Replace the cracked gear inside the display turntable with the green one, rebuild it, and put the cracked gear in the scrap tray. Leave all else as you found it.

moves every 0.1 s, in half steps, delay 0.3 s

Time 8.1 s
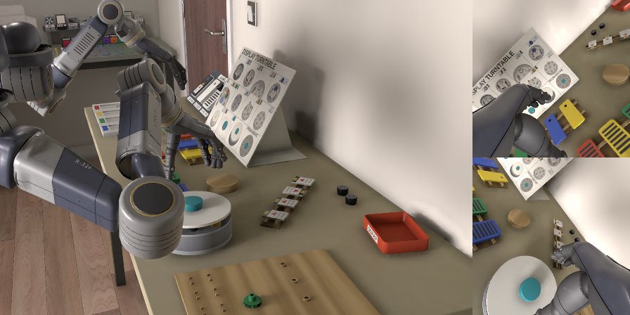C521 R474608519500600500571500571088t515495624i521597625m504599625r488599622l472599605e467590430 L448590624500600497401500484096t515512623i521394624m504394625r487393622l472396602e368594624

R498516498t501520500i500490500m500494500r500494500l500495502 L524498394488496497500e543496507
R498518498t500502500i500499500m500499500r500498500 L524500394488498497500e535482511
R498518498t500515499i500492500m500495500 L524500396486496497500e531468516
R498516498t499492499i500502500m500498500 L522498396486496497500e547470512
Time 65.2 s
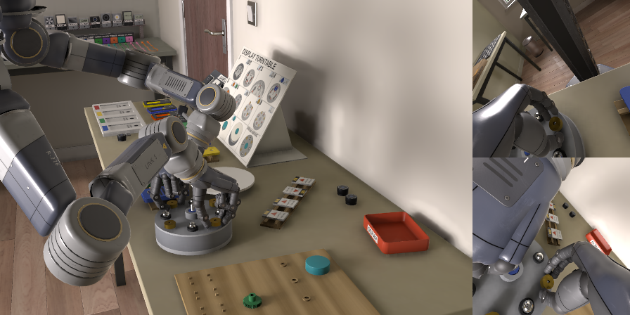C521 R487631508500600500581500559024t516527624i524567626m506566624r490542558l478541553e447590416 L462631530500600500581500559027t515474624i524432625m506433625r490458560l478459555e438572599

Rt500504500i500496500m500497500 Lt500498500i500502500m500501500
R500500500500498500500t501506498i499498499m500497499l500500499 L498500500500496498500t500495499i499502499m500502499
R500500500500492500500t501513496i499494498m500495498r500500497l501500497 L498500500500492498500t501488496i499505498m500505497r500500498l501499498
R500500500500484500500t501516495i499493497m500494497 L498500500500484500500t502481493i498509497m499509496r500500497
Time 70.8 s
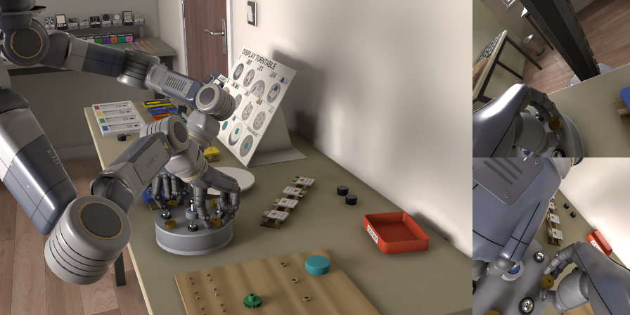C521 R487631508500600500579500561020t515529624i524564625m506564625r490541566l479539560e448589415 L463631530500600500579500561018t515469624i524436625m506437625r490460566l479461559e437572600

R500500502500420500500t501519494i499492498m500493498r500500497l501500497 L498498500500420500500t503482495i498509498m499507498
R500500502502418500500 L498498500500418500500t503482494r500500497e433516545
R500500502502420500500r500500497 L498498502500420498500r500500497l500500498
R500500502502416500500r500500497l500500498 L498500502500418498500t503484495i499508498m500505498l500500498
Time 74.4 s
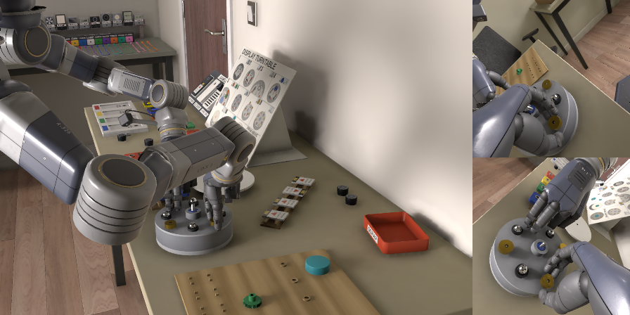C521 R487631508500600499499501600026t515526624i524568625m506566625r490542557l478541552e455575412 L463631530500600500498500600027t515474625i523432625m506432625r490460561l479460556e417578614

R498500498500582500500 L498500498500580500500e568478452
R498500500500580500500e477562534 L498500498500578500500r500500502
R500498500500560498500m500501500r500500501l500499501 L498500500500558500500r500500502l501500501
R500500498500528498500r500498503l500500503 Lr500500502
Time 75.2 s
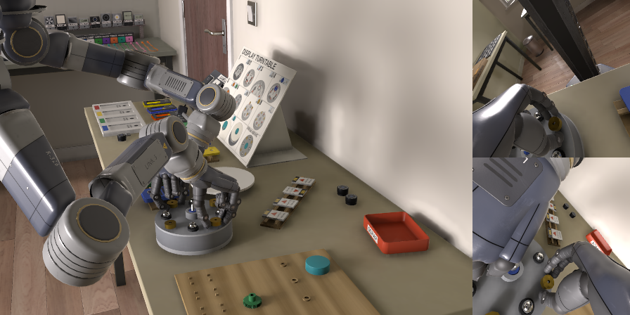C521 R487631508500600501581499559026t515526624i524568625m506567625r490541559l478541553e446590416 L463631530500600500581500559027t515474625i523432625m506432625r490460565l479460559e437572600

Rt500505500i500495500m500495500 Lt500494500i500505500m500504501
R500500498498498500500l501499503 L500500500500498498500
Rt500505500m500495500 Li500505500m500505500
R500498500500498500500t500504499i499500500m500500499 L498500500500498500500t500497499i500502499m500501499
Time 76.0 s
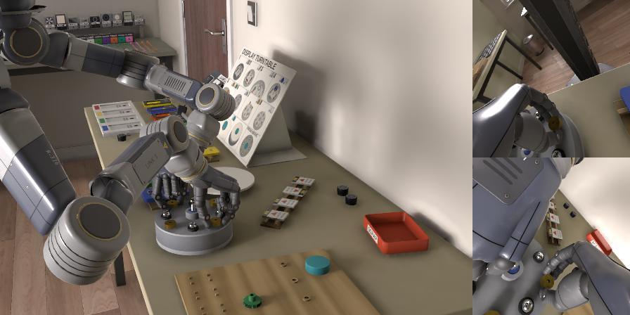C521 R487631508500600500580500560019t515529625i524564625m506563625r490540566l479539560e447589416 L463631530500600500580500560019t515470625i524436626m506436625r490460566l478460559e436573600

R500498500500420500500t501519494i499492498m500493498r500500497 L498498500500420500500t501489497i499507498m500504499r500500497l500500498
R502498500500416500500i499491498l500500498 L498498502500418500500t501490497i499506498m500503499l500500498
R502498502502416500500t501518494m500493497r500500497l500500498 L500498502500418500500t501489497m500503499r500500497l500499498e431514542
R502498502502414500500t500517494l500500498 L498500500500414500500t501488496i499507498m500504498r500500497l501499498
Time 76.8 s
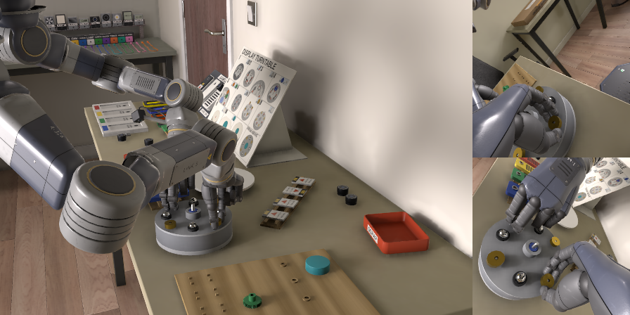C521 R487631508500600499494501600015t516532624i524563625m506561624r491540559l479539553e457575415 L462631530500600501493499600016t515468624i524436625m506437624r490460559l479459554e412579616

R500498502500406500500t500511497l500501499 L498500500500406500500r499499499
R498498502500402500500r500501499e540468597 L500500500500402500500t502483494i498510497m500507497l500500499
R498498502500398500500t500513496i498492498m499494498r500502499l500501499 L500500500500398500500m500507498r500499499
R498498502500398500500t500514496 L500498502502398500500t502484495i499509497m500505498r500498499
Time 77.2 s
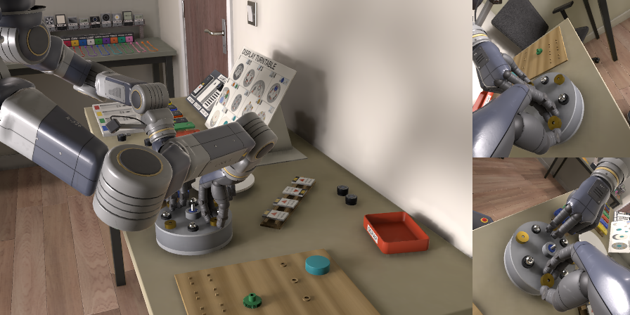C521 R487631508501600500432501574016t516532624i524563625m507562624r490541557l478541552e466572431 L462631530500600500433500574015t515467624i524436625m506438624r490459557l478458551e401589614

R498498502500406500500e514472595 L500498502502406500500t502485495i499508497
R498498502500420500500 L500500502502420500500t502486496i499507498
R498498500498452500500t500512496 L498500502502452500500t502486496m500503499
L498500500504482502500i499506499
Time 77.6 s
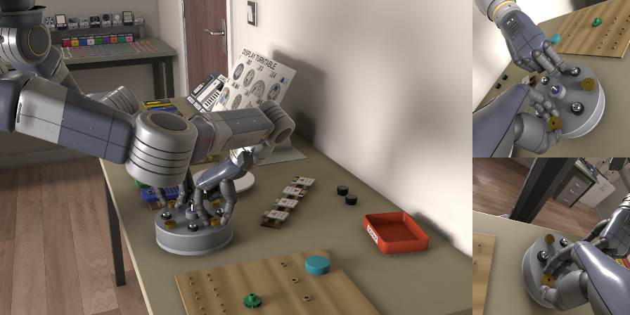C521 R487631508500600500400500508015t516532624i524564625m506562624r490543556l478542551e471566452 L462631530500600499400500509015t515468624i524437625m506439624r490457556l478458551e398607595

R498498500500496500500t499510497i499493498m500495498 Lt502489497i499505499m500502499
Lm500503499
L498500502i499505498
R498498500500502500500t499507498i499495499m500497499 L498500502500502500500t502492498i499504499m500502499
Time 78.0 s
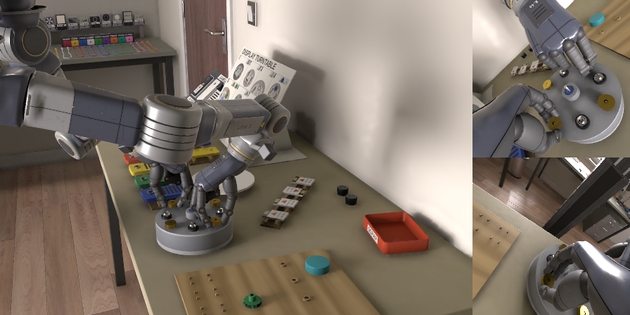C521 R487631508500600500402500479015t516532624i524563625m506562624r490543556l478542551e471565457 L462631530500600500402500479016t514468624i524437625m506438624r490457556l478458551e399611587

R498498500500508500500t500503500i500498500m500499500 L498500502500508500500t500497500i500501500m500501500
R498498500500518500500t500499500i500501500m500501500 L498500502500518500500t500501500i500499500m500499500
R498500500500538500500t500498500i500502500m500502500e500506472 L500500502500538500500t499502500i500498500m500497500
R498500500500558498500t501497500i500504500m500503500 L500500500500558500500t499503500i500497500m500496500
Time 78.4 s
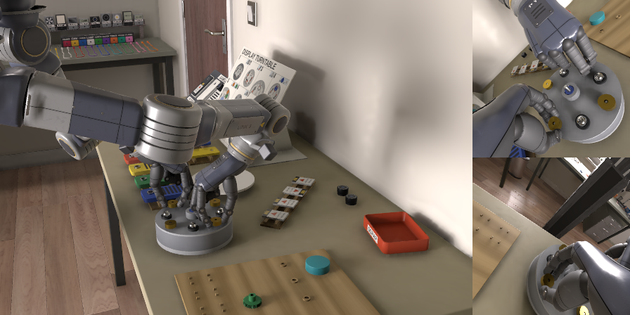C521 R487631508500600500402500480016t515532624i524564626m506562625r490543556l478542551e471565457 L462631530500600500402500480016t515469624i524437625m506438624r490457556l478458551e399611588

R498500500500574498500t500497500m500503500 L498500500500576500500t499503499i500496500m500496500
R498500498500586500500i500503500e485524417 L498500500500588500500m500498500
R500498498502592500500t500498500i500501500r500499501l500500501 L498500498500592500500
R498500496502592500500e468526406 L498500498500594502500t500501500i500499500r500501501l500500501
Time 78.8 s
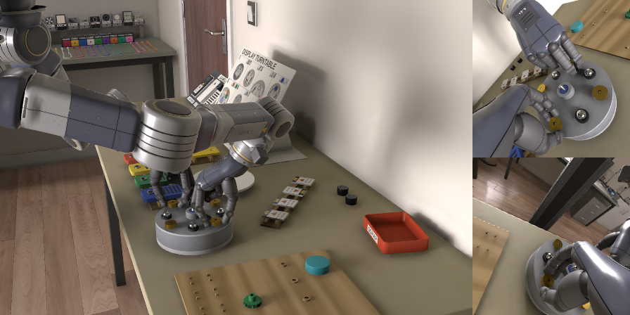C521 R487631509501600500401501514021t516529624i524567626m506565625r490543556l478542551e470568446 L462631531500600500401500513023t515472625i524434626m506435624r490457556l478458551e398603601

R498500496500590500500r500499502 L498500498500592502500i500499500
R500498496500590500500t500499500m500501500r500499504l500499501 L500500498498590500500
R498500498500590500500r500499504l500500501e460516429 L500500498498590500500e553448510
R498500498500588500500r500500502l500500501 L500500498498590500500
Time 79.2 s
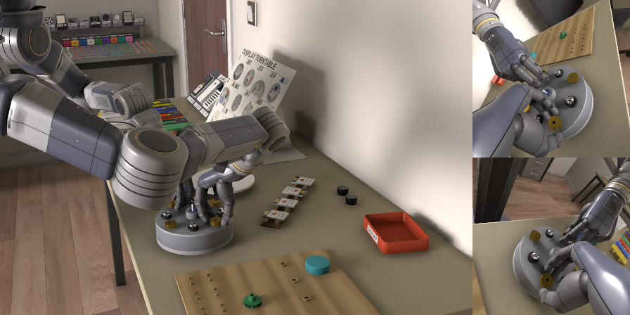C521 R487631508501600500432501574025t516527624i524568626m506566625r490542557l478542551e464573427 L462631531500600501432499573026t515474624i524432625m506434624r490457556l478458551e405583616

R498500498502586500500r500500502l501498503 L500500498498586500500
R496500500502582500500r500500502e465520465 L500498498500584500500
R496500498500580500500l501498503e469530482 L498498498500582500500
R498500498500582500500i499501500r500499501 L498500498500582500500r500500502l501501502
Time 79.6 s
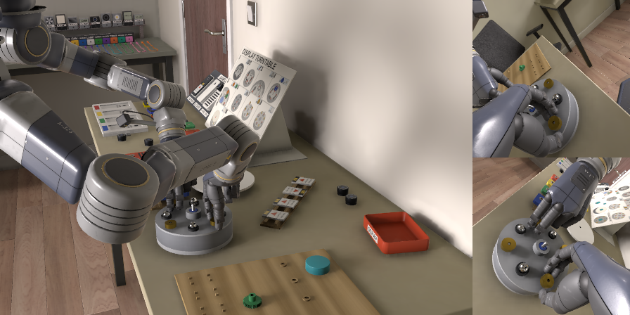C521 R487631508500600499493501600026t516526624i524567626m506567625r490541560l478542553e455576413 L463631531500600500492500600027t515474624i524431625m506434624r490458557l478458552e417576615

R500500498500582500500 L498500498500580500500i500501500m500499501r500500504l501501503
R500498500500580500500 L498500498500578500500r500501503l500500504e568480446
R500498500500570500500r500500501l500500501 L500498498500568500500m501498501r500503504l500501504
R500498500500540498500i501500500 L498498498500540500500r500502504l500500503
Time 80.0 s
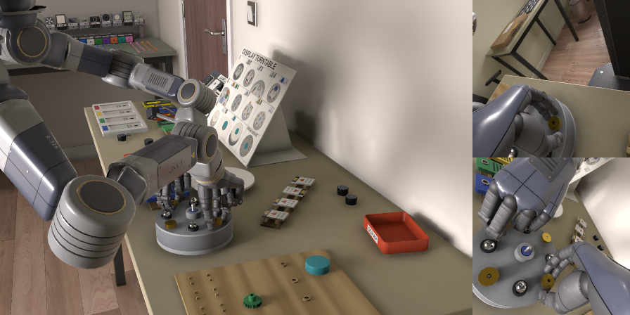C521 R487631508500600500551500586026t516526624i524568626m506567625r490541562l478539556e449584411 L463631530500600500552500586027t515474624i524431625m506434624r490458558l478459552e431573606

R500500500498514498500r500500502l500500502 L498500500r500502504
R498500500t499499500m501501500r500500502 Lr500500502l500500502
Rl501500502 Lr500500502
Rt499505500i500494500m501496500r500500502l501500502 Lt500496500i500505500m500505500r500499502l501501502
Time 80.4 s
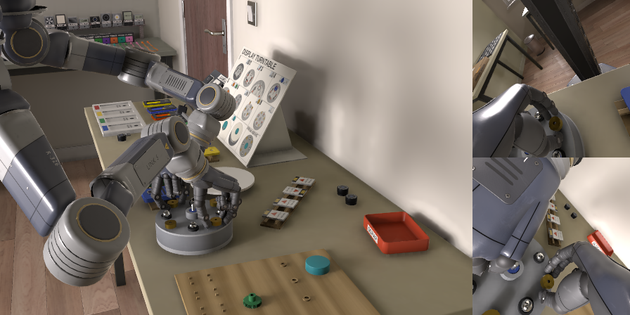C521 R487631508500600500581500559026t516526624i524568626m506567625r490541563l478539557e447590416 L463631530500600500581500559027t515474624i524432625m507432625r490460563l478460557e438571600

R498500498500498500500t500505500 L498500500500498500500
Rt500505500l500500501 Li500505500m500505500l501501501
R498498500500496500500t500502499i499499499m499500500 L498498498500498500500t500497501i500503500m500503500
R500498500500494500500t501508498i499496498m499498499r500500498l500500498 L498498500500496500500t501496499i499503499m500503499
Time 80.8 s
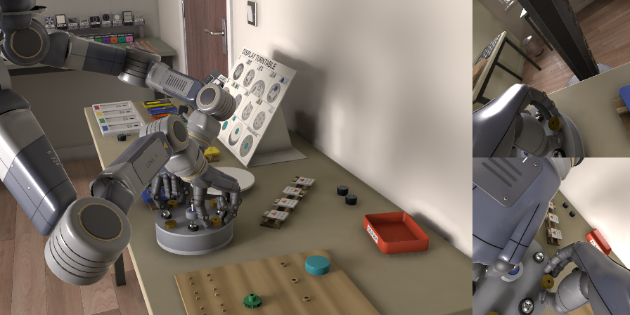C521 R487631508500600500581500559023t515528624i524566626m507566625r490541565l479539559e447590416 L463631530500600500581500559023t515473624i524434626m507434625r490460566l478460559e438571600

R500500500500490500500t501509497i499495498r500500497 L498498500500488500500t501489497i499506498m499506497r500500497l500500497
R500500500500476500500t501508498m500497499l501500497 L498500500500474498500t502486496i499507498m499507497
R498500500500448500500t500509497i499495499r500500497l501501497 L498500500500448498500t501488496m499506497r500500497l501500497e463508535
R498500500500424500500t501511497i499494499m500497499r500500497 L498498500500426500500t501486496i499508498m500507498r500500497l501499497
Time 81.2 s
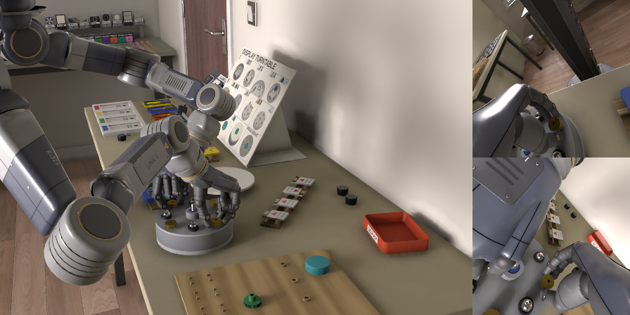C521 R487631508500600500579500562018t515530624i524563625m506563624r490541565l479539559e447589415 L463631530499600500579501561018t515470624i524437626m507437626r490460566l479461560e437571601

R500498500500416500500t501513496i499492498m500496498l500500498 L498498502500418500500r500500497
R500500500500418500500t501515496i499491498m500495498r500500497l500500498 L498498502500416500500t502486496l500500498e433512545
R500500500502416500500t501516495i499490497m500495498l500500498 L498500502500416500500t502487497r500500497l500500498
R500498502502410502500t501517495i498490497m500495498r499500497l500501498 L498500502500412500500t502489497i498507498m500506498l500500498
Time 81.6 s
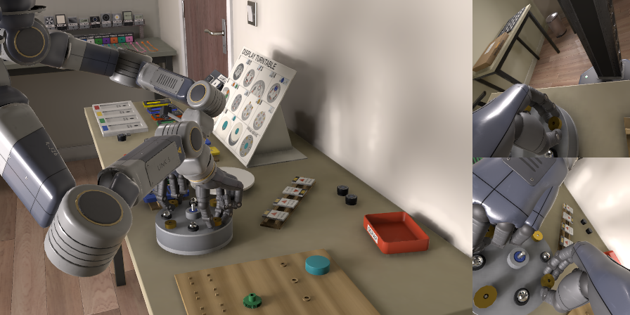C521 R487631508500600499546501589016t515531624i524563625m506562624r491541561l479540555e452579410 L463631530500600500546500589016t514469624i524438625m506438625r490460562l479460556e426574610

R500498502500408502500t501517495i498489497m500493498r499501497l500501498 L498500502500408500500t502491497i498506498m500505498r500499497l500499498e433524521
R500498502500408500500m500494498 L498500502500408500500t502493498i499505499m500504499l500499498e436544505
R500498502500408500500t501515495l500501498 L496500500500410500500t502495499i499504499m500503499
R498500502500406500500t501512496i498491497m500495498r500501499 L496500500500408500500t502494499i499505499r499499499l500499499e451572470
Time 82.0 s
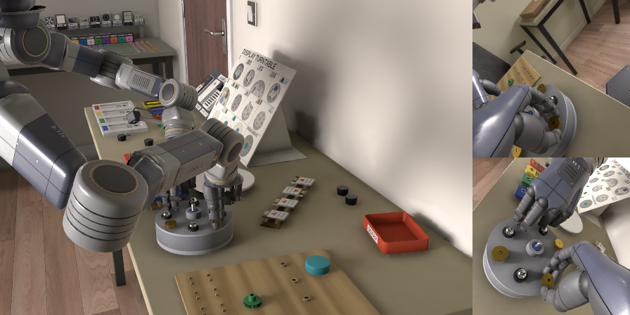C521 R487631508500600499483501599015t515532624i524563625m506561624r490540558l479540553e458575418 L463631530500600500482500598016t514469624i524438626m506438625r490460559l479460553e411577617

R498500502500402500500t500509497i498493498m500497499l500501499 L498500500500404500500
R498500502500400500500t500508498r500502499e534470606 L498500500502400500500i499504499r499498499
R498498502500398500500 L498500500502398500500t501495499m500503499r500499500l500500501
R498498500500402500500i499492498 L498500500502402500500t501496499i499503499m500502499r500500501
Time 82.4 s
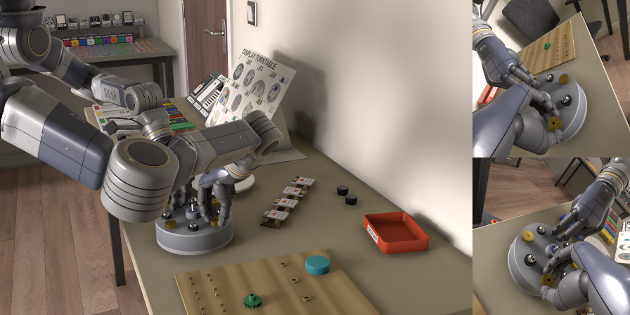C521 R487631508500600500423500564015t516532624i524563626m506561624r490542556l478541551e467571435 L462631530500600499423500564017t514469624i524438626m506438625r490459557l478459551e400593611

R496500500500414500500e508474582 L498500500502414502500r500500502l501501502
R498500500498442500500 L496502500502442502500t501496499i499502499m500501499
Lt501495499r500500502l501501502
R498498500t499507498i499494498m500498499 Lt501494498
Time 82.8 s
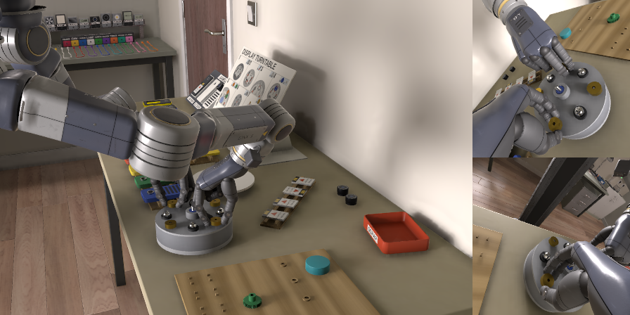C521 R487631509500600501400500497016t516532624i524564626m506562624r490543556l478542551e471565454 L462631530500600499400500497017t514471624i524438626m506438625r490458557l478459552e399610590

Rt499506498 L498500500502500500500t501492498i500504499m500503499
Lt501490497i499506498m500504498r500500498l500499499
Rt500505499 Lt501489497m500505498l500500498
R498500500500504500500t500502500i499497500m500499500 L498500502500506500500t501495499i499502500m500502500r500500499l500500499
